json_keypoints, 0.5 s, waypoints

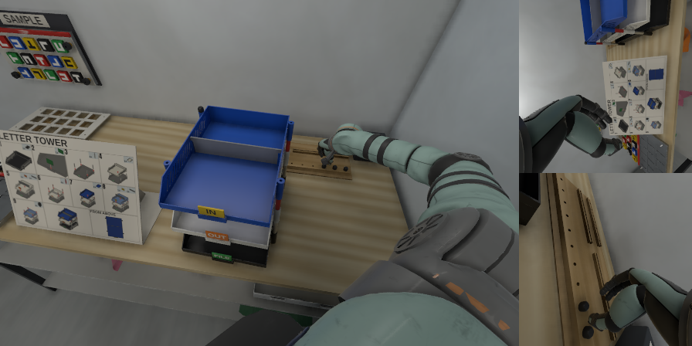R 449 -615 72, -6 -25 -97, 97 -23 0, 33, tips 13 17 104, 18 62 105, 3 62 105. L 508 243 396, 55 44 -71, -53 84 11, 28, tips 13 -19 105, 18 -59 106, 3 -59 105. Base. Head -34 46. Camera 74 -47 670, 55 -39 -73, -56 -83 2
{"right": {"points": [455.5, -584.7, 187.8, 422.9, -608.9, 71.8, 474.3, -621.0, 71.9], "thumb": [12.6, 16.5, 104.3], "index": [18.0, 62.0, 105.2], "middle": [3.5, 61.8, 105.1]}, "left": {"points": [441.2, 190.6, 481.3, 494.8, 263.5, 398.9, 520.4, 223.3, 393.8], "thumb": [13.1, -18.6, 104.6], "index": [18.1, -59.2, 105.7], "middle": [3.3, -59.2, 104.7]}, "base": [0.0, 0.0, 0.000], "head": [-0.600, 0.800]}

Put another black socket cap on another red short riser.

{"right": {"points": [456.0, -584.7, 169.6, 431.8, -610.9, 53.7, 466.5, -619.0, 53.7], "thumb": [12.6, 24.6, 104.3], "index": [18.0, 55.0, 105.2], "middle": [3.5, 55.3, 105.1]}, "left": {"points": [441.1, 190.7, 481.2, 494.7, 263.6, 398.9, 520.4, 223.3, 393.9], "thumb": [13.2, -18.7, 104.6], "index": [18.0, -58.9, 104.9]}, "head": [-0.599, 0.799]}
